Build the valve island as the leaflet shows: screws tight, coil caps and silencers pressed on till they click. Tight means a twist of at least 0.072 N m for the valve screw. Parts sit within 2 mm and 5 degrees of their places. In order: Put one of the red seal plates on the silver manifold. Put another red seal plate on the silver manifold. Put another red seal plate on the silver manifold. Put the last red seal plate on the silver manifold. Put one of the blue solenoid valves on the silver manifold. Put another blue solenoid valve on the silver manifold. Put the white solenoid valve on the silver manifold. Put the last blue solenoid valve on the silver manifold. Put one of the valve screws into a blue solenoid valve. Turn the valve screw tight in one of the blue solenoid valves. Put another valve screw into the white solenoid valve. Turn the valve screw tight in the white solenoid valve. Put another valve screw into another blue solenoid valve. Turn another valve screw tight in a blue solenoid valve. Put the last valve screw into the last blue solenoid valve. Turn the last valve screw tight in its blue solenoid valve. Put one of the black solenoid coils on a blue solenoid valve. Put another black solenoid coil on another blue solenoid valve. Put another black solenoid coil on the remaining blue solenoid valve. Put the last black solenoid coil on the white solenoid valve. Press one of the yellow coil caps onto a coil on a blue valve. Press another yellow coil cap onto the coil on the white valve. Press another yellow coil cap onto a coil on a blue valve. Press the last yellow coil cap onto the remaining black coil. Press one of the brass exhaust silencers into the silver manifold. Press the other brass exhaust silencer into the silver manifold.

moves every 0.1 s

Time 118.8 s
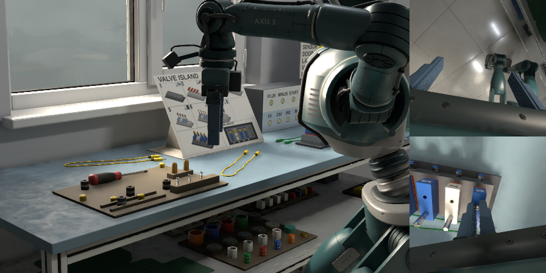C512 R604599778500600501464501407008e648536716 L506556519501600500508500600110e570507480

R501499500500476499510
R501500500500451499509e500501500
R500500500500443500500
R499501500500444500500e501503499
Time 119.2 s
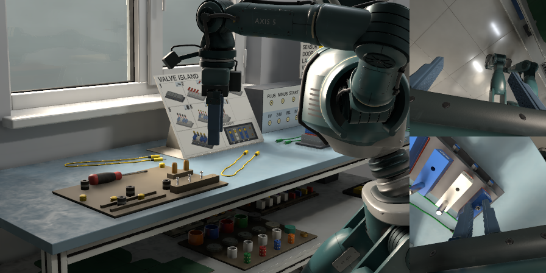C512 R605599778500600501532501405017e648536716 L507556519501600500508500600110e570507480

R499500500500443499500
R499500500500443499500e500502500
R500500500500443500500
R500501500500443500500e501502499
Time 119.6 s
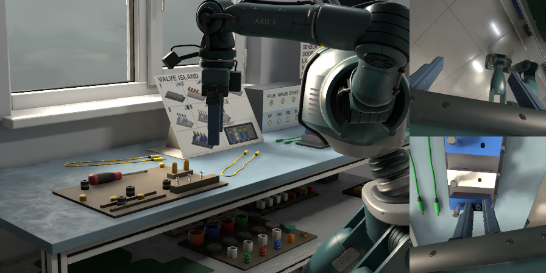C512 R604599778501600501593500464017e648537716 L507556519501600500508500600110e570507480

R500501500500444500500
R500500500500444500500e501503499
R500500500500444500500
R500500500500443500500e501503499
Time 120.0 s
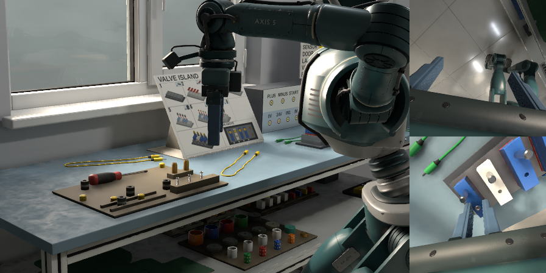C512 R604599778501600501588499548017e648538716 L507557519501600500508500600110e570507480

R500500500500443499500
R500500500500443499500e500501500
R499500500500443500500
R500500500500444500500e501503499
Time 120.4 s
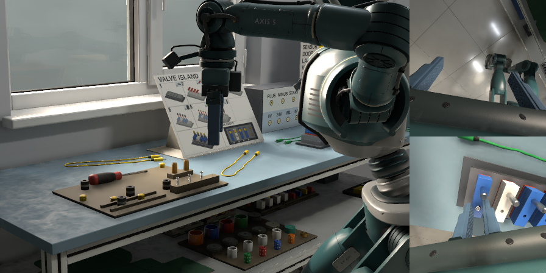C512 R604599778501600501519498598017e648538716 L507556519501600500508500600110e570507480

R501500500500443500500
R500500500499443500500
R500500500500443500500e499503502
R500500500500443500500
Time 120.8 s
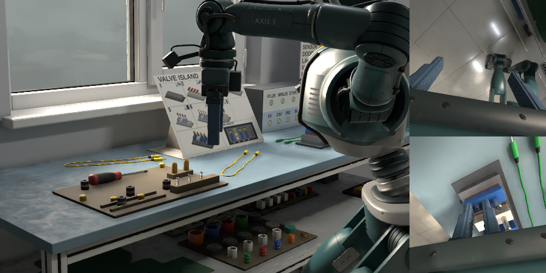C512 R604599778500600501437499578017e648539716 L506556519501600500508500600110e570507480

R500501500500444500500
R500500500500443499500e500502500
R499500500500443500500
R499500500500451500483
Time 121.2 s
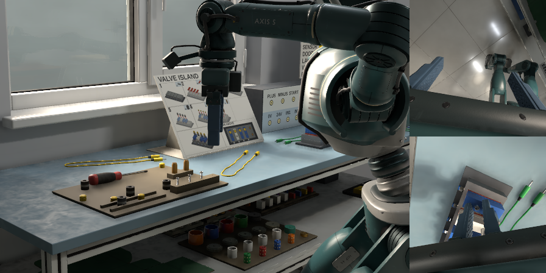C512 R604600778501600501400500503017e648540716 L507557519501600500508500600110e570507480

R500500500500492500500e500500500
R500500500500535500500
R500500500500553500500e500501500
R500500500500557500500
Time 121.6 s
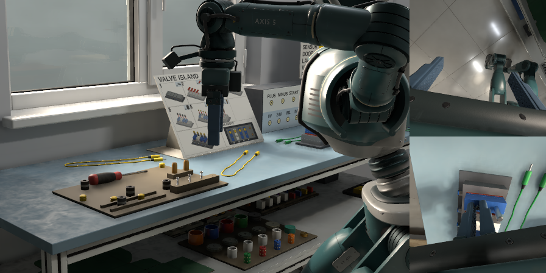C512 R604600778501600501413500550008e648539716 L507557519501600500508500600110e570507480

R500500500500557500500e500500500
R500500500500557500500
R500500500500557501500e501500499
R500500500500557500500
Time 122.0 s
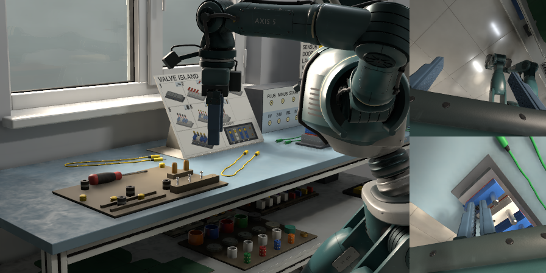C512 R604600778501600501482499598008e648539716 L507556519501600500508500600110e570507480

R500500500500557500500e500499500
R500500500501557500500
R500499500501557500500e501501499
R500499500500557500500
